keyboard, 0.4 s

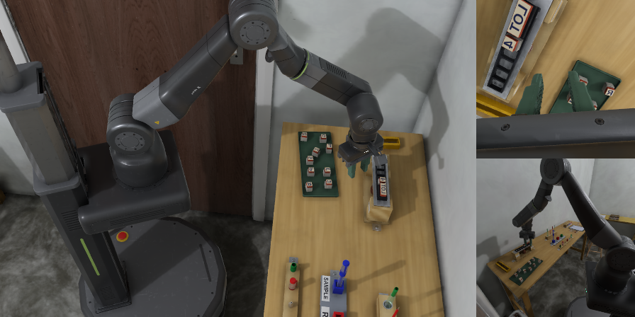R 321 1145 863, 10 100 0, -88 9 -46, 31. Base. Camera 1274, 0 78 62, 100 1 0

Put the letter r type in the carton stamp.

> a36 f3 w7 k2 q16 l2
